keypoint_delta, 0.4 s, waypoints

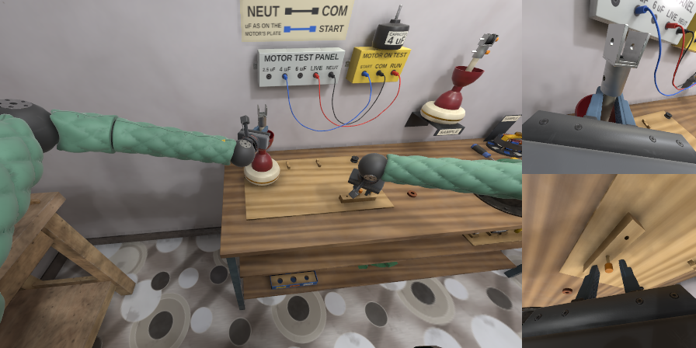R 411 599 564, 25 90 35, -82 0 57, 36. L 5 400 719, 33 9 94, 94 0 -33, 21. Base. Head -6 41. Camera 666, 0 67 74, 100 0 0

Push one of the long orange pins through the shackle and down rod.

R500500500470500520529499480 L501501500490499503509499497 B500500500 E496500
